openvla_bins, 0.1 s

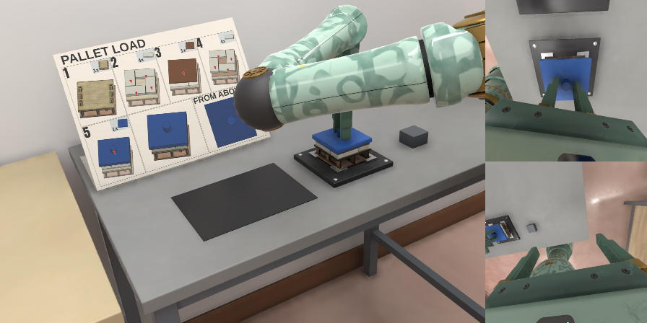R 522 -413 1053, 9 87 48, 88 -30 37, 110. L 205 -65 1040, 9 87 48, -21 -45 87, 28. Camera 539, -9 -87 -48

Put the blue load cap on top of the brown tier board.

128 128 128 128 128 128 255 128 128 128 128 128 128 87
